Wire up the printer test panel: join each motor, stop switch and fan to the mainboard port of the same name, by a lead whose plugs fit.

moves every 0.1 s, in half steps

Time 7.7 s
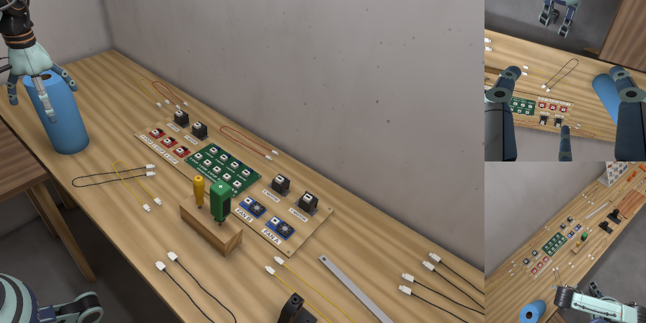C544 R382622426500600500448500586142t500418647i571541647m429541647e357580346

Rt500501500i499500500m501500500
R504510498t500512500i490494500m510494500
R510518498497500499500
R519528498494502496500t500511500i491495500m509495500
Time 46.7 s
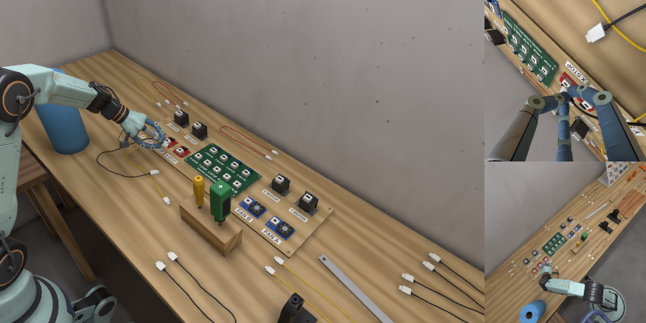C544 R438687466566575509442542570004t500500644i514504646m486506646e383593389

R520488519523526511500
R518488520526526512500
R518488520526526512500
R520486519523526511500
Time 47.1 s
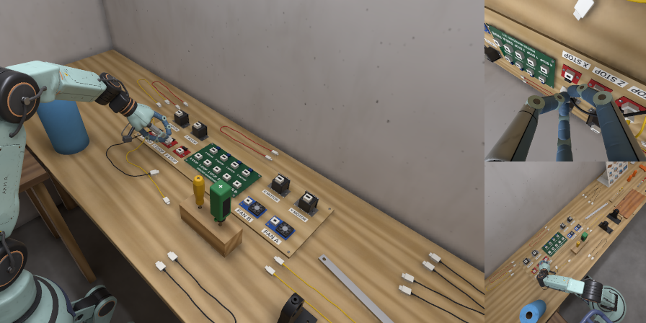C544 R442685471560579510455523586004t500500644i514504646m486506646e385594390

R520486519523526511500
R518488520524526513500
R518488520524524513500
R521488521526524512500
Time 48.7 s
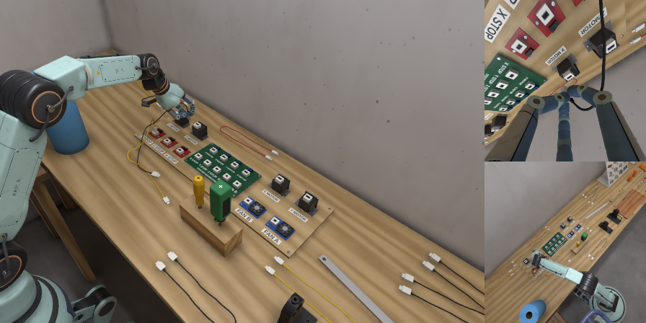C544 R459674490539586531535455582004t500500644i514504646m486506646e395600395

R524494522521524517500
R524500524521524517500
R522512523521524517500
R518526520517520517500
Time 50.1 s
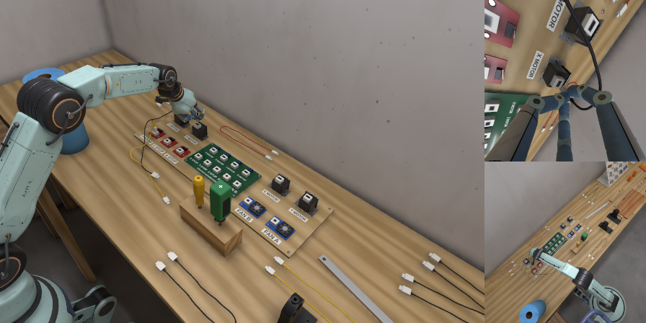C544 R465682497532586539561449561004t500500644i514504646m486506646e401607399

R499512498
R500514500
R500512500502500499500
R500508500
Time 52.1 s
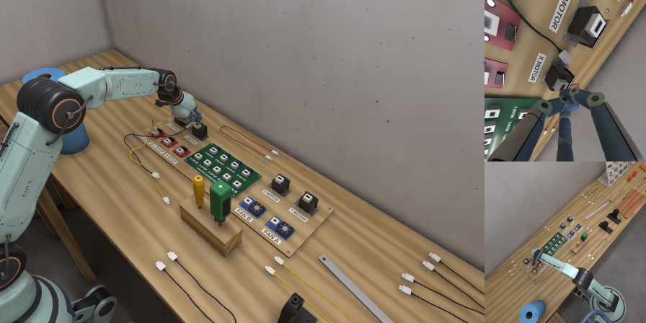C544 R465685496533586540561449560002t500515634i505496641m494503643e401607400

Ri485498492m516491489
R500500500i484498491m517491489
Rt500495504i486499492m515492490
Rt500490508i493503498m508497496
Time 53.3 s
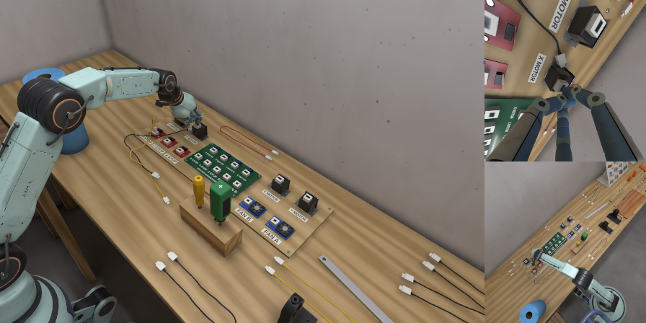C544 R465686496533586540561449560002t500510638i508498645m491499645e401607400

hold
hold
hold
hold
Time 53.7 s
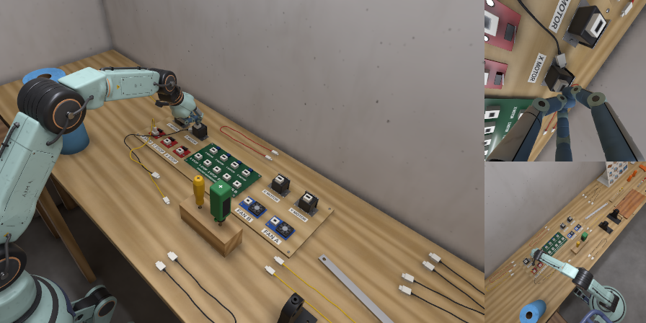C544 R465686496533586540561449560002t500510638i508498645m491499645e401607400

hold
hold
hold
hold
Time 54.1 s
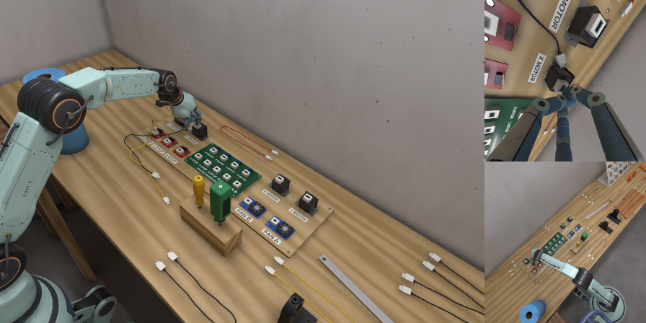C544 R465686496533586540561449560002t500510638i508498645m491499645e401607400

hold
hold
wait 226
B506500500
B519501501
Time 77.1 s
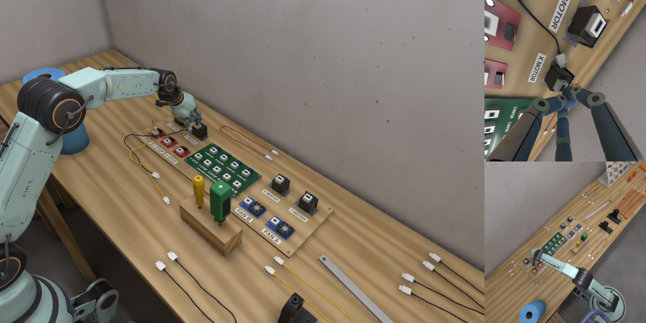C544 R465685497533585540561448560002t500510638i508498645m491499645e402607400

B535501502
B547502502
B552502502
B548502502
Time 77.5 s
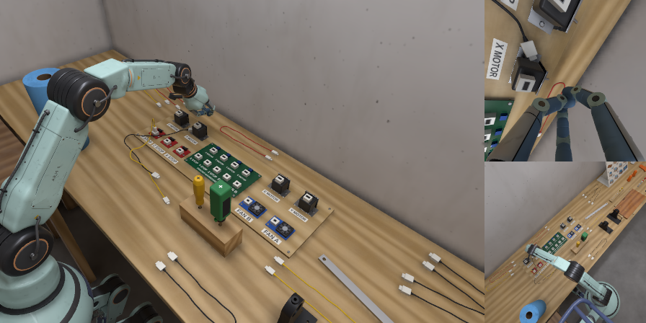C544 R477686511533586540561448560002t500510638i508498645m491499645e413607414

B536501502
B518501501
hold
hold
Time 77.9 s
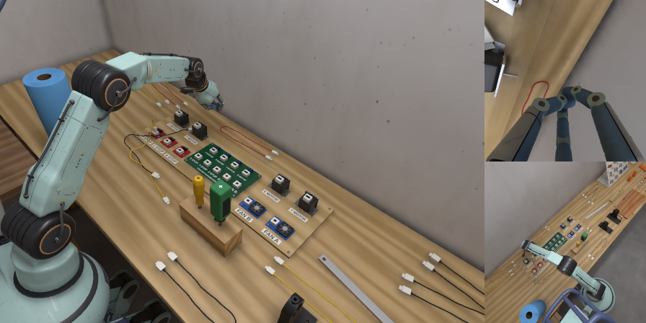C544 R483686519532586540561449561002t500510638i508498645m491499645e420607422

hold
hold
hold
hold
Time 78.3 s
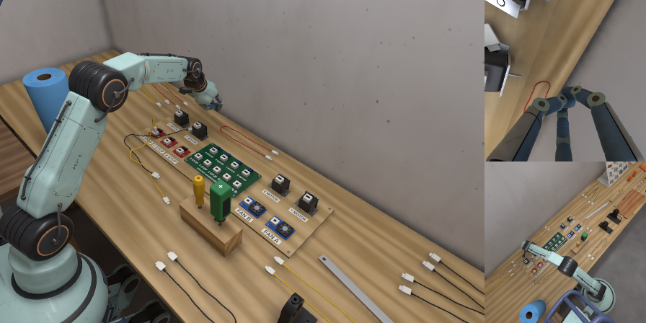C544 R482686519533586540561449561002t500510638i508498645m491499645e419607421

hold
hold
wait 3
R491484495497496499500t500486507i500504500m500503500
R480470490495490498500t500473509i510510502m490509502
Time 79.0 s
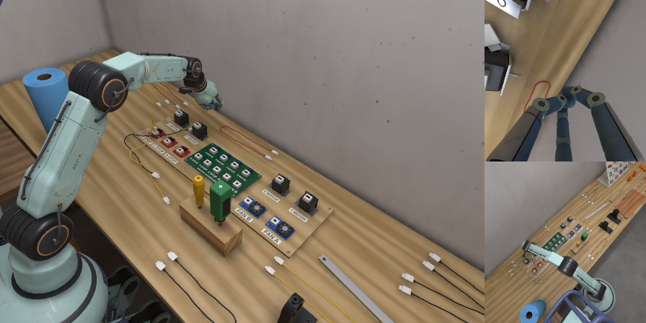C544 R482684518532586540560449562002t500509638i508498645m491499645e419606421

R471464485489480496500t500459509i522516502m479516502
R466468485482472495500t500462507i523518501m478519501
R463476482479470497500t500474501i517514500
R461482483479470499500t500488499
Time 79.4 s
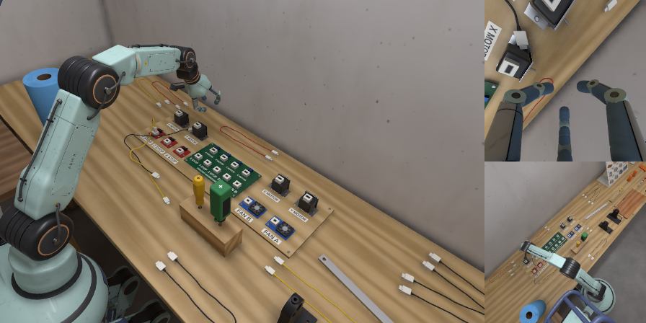C544 R474678515528589536545455577050t500468647i530515647m470516647e416602418

R460490481480468500500m497503500
R460496481480468500500t500498500
R460500481478468501500t500499500m500501500
R460502481479468503500
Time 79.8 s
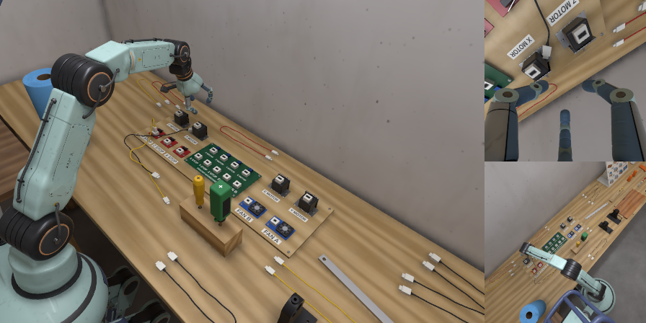C544 R466676510521594528525467591060t500462647i533519647m467519647e414601416

R461506483480468505500
R464512484480468505500
R469520486480468505500
R473528488481470507500
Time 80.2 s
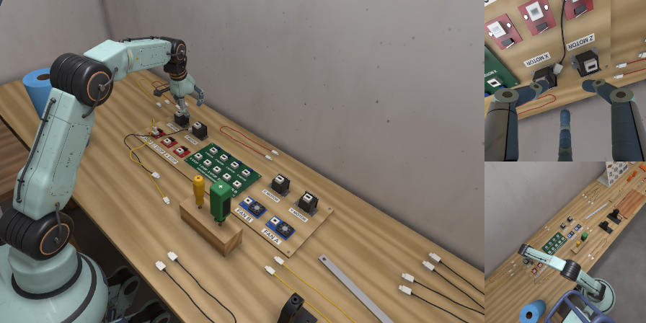C544 R458679506512598518502482598061t500462647i534519647m467519647e413601418

R479534492480470509500
R484540494480470509500
R492544497482468508500
R495548498482470508500
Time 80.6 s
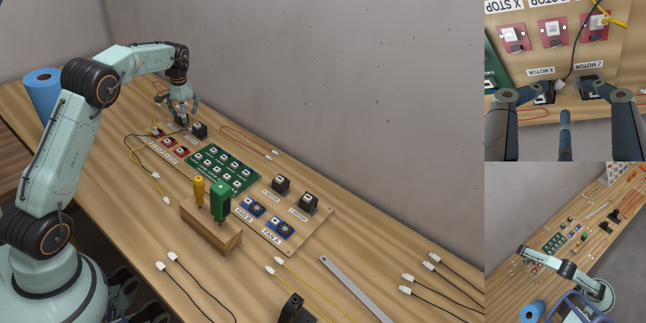C544 R454687504503600506480495598061t500462647i534519647m467519647e415607424

R497548499488482508500
R500544500495492504500
R500528500
R500510500
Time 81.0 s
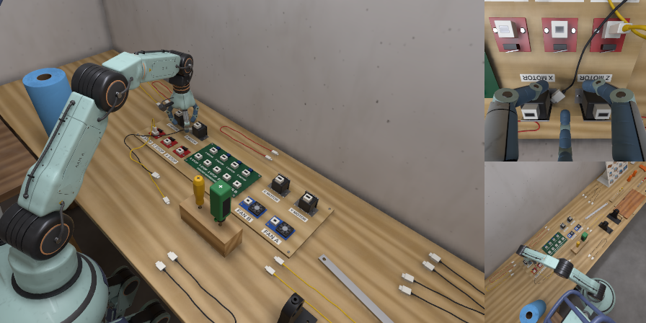C544 R453696504500600500471500596061t500462647i534519647m467519647e417612428

hold
hold
hold
R500504500
R500508500
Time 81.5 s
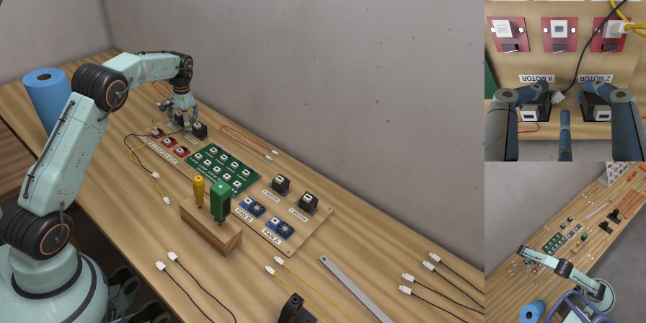C544 R453697504500600500472500596061t500462647i534519647m467519647e417612428

R502510499
R503512501
R503512501
R502512499
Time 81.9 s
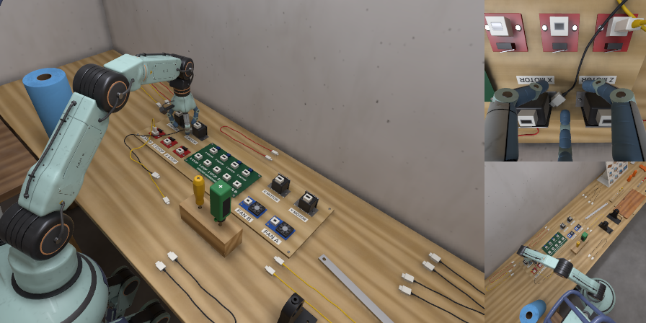C544 R454699504500600500472500596061t500462647i534519647m467519647e418613428

R502512499
R500512500499500498500
R501510502
R500508500
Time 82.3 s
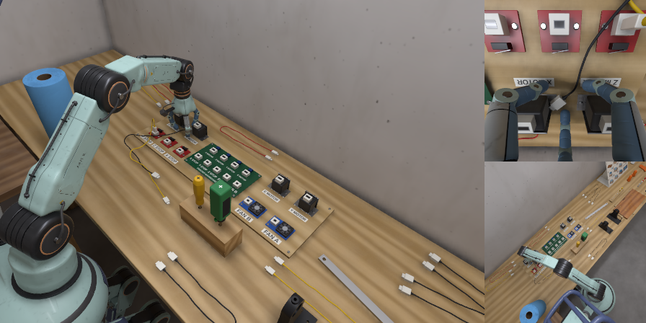C544 R454702504500600500472500596061t500462647i534519647m467519647e418613429

R500506500
R500506500
R500506500
R500506500
R500500500
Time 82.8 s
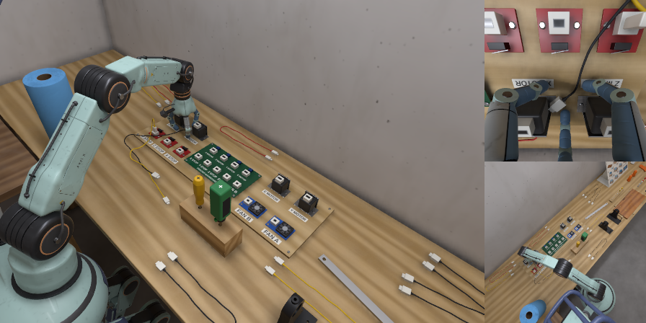C544 R454702504500600500472500596061t500462647i534519646m467519647e418614429

hold
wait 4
R503500492
R507500486t500505500i496498500m504498500
R505498487
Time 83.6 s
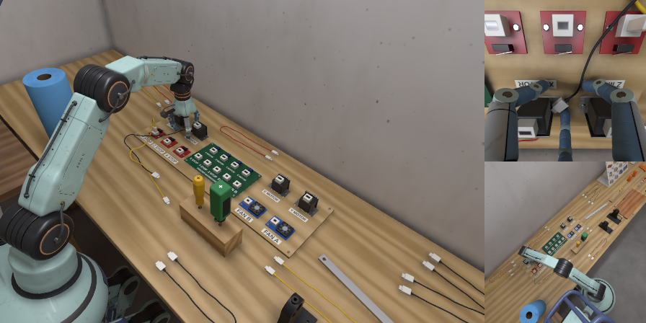C544 R455702503500600500471500596059t500463647i533519646m467519647e418613428

R498500492t500505500m504498500
R495500494t500505500i496498500m499500500
R495500494t500505500i496498500m499500500
R495500494t500505500i496497500
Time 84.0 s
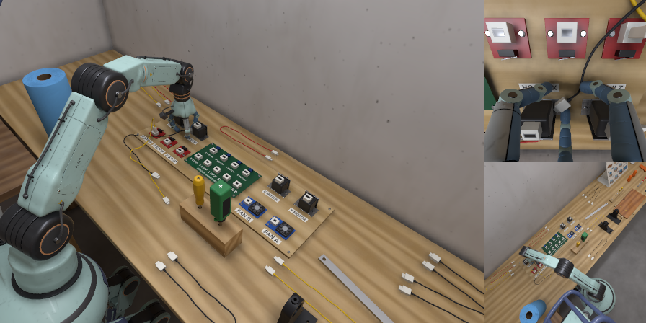C544 R454702501500600500472500596051t500470647i529517647m469519647e418611427

R495500494t500505500i496497500
R495500494t500505500i496497500
R495500494t500505500i496498500m500499500
R495500494t500505500i495498500
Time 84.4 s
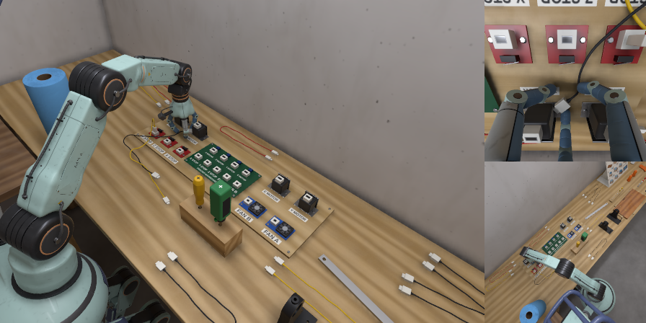C544 R453702500500600500472500596045t500476647i526515647m468519647e417610426

R495500494t500505500i495497500
Rt500505500i495497500
Rt500505500i495497499
R500502500t500505500i494497499m501499500
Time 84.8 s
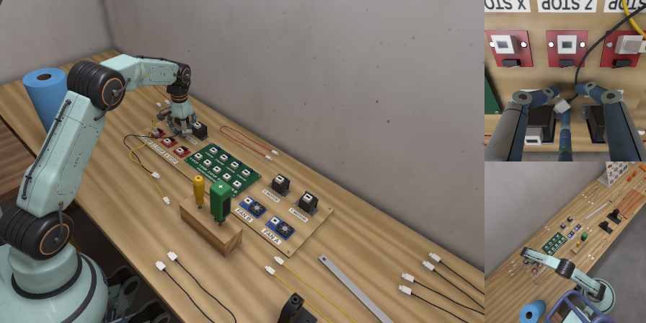C544 R452702499500600500471500596039t500482647i523513647m467519647e417609425

Rt500505500i494497499
Rt500505500i494497499
Rt500505500i494497499
Rt500505500i494497499
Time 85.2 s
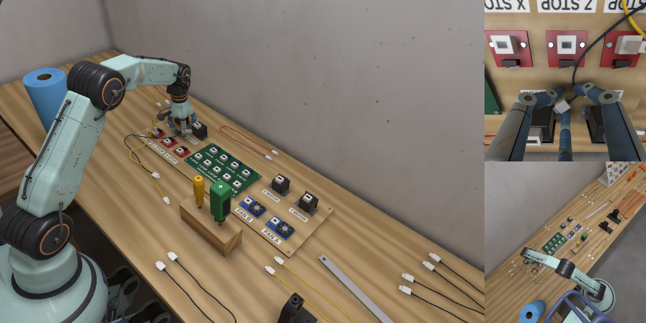C544 R452702499500600500471500596033t500488647i520511647m467520647e417609425

Rt500505500i494497499
Rt500505500i494498499
Rt500505500i494498499
Rt500505500i494498499
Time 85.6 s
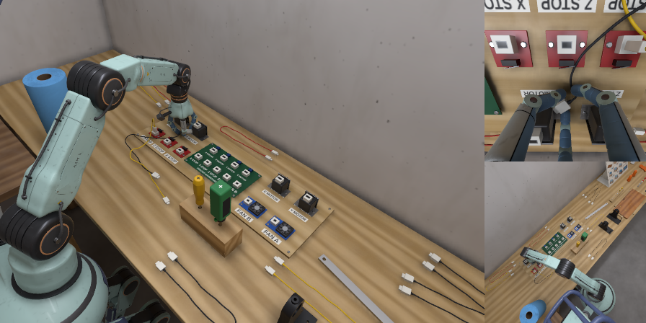C544 R452702499500600500471500596027t500494647i517509647m467520647e417609425

Rt500505500i494497499
Rt500505500i494497499
Ri494497499
Ri493497499
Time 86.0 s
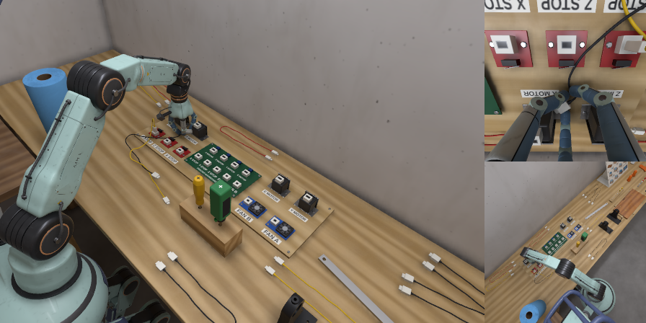C544 R452702499500600500471500596021t500499647i514507648m467520647e417609425

Ri493497499
Ri493497499
Ri492497499
Ri492497498
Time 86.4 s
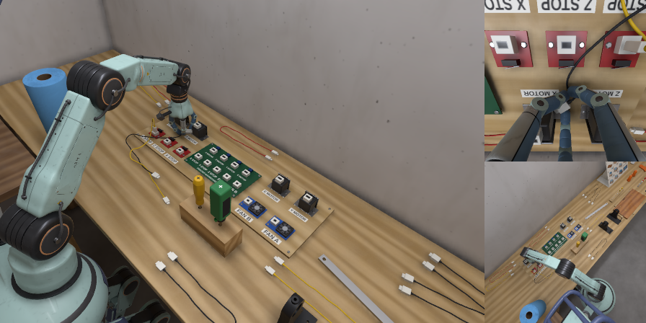C544 R452702499500600500471500596019t500499647i512506649m467520647e417609425

Ri491496498
R502504499i491496498
Ri491496498
Ri489495497
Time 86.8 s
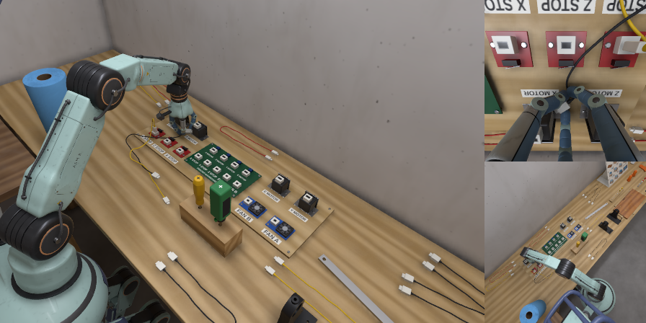C544 R452702499500600500471500596018t500499647i511505650m467520647e416609425

Rt500503498i491496495m504497499
Rt500507496i486493492m509495497
Rt500510494i482491489m513492496
Rt500511494i481490489m514492496
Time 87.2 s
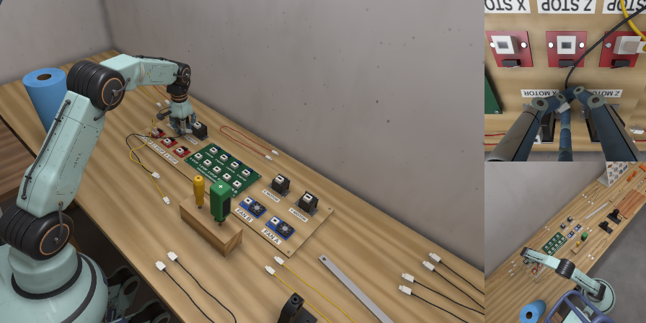C544 R452702499500600500471500596014t500500646i510505649m470518646e417609425

Ri481490488
R500504500m510493497
R496502500
R493502499i481490489
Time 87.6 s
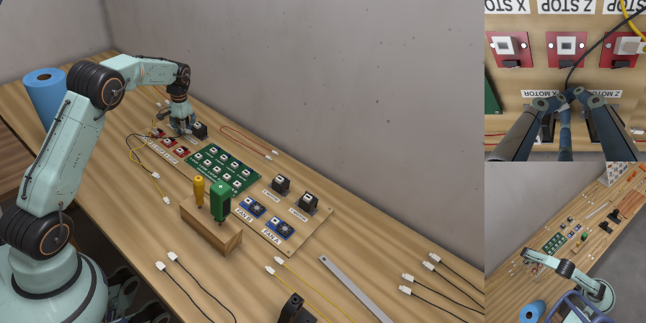C544 R451702499500600500472500596013t500501646i509505649m472516646e416609425

R488502497
R486502493
R486502489
R488502488t500505497i484490491m503499500
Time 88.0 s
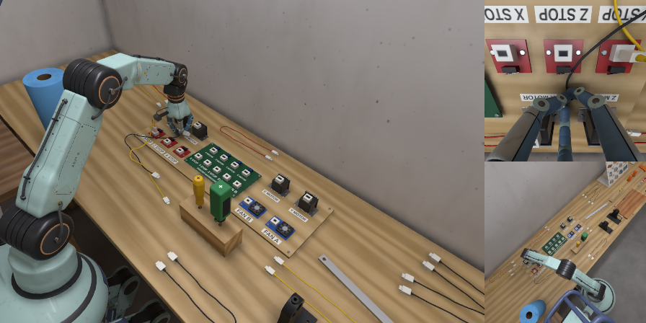C544 R449702498501600500472500596010t500502646i509506649m476513644e415607424

R489502490t500503498i487491493m500501501
R493502494m500501500
hold
Rt500505497i485491492m502500499
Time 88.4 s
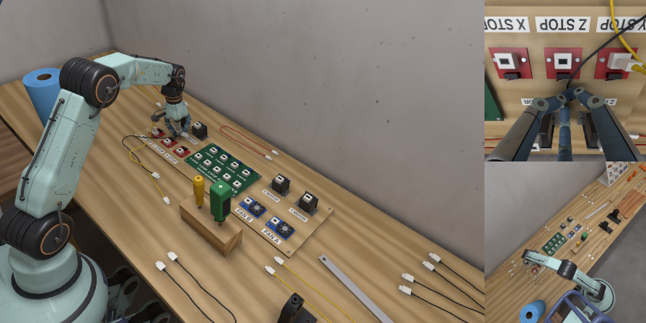C544 R448702496501600500472500596011t500501646i509506649m475514645e414606423

Ri486492493m501500500
hold
Rt500504498
hold
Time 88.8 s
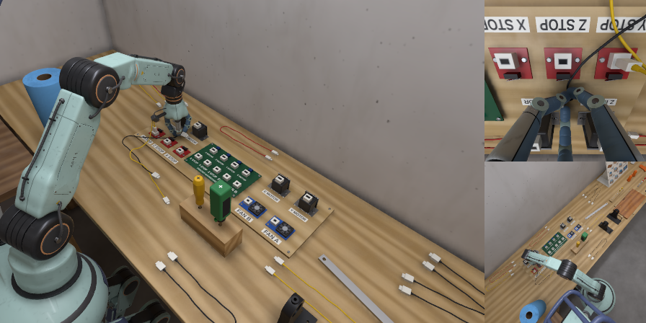C544 R448702496500600500472500596011t500501646i509506649m476514645e414606423

Rt500505497i485491491m502499499
Rt500507496i484490491m503498499
Ri483490490m504498499
Rt500508496i482489489m504497499
